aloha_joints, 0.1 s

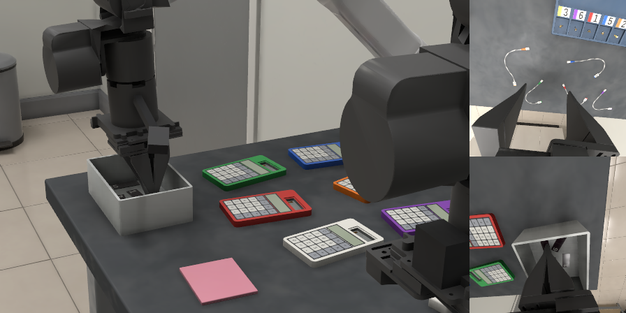R joints 6 48 60 75 90 92, 510 -206 17, -5 0 -100, 100 7 -5, 0. L joints 2 26 75 80 91 2, 400 291 112, -1 2 -100, -1 100 2, 75. Camera 744 605 434, -35 -85 -39, -93 38 1
[0.029, 0.452, 1.306, 1.397, 1.589, 0.043, 1.00, 0.108, 0.841, 1.051, 1.301, 1.564, 1.613, 0.00]

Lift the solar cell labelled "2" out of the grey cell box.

[0.029, 0.452, 1.306, 1.397, 1.589, 0.043, 1.00, 0.115, 0.865, 1.007, 1.322, 1.564, 1.619, 0.00]
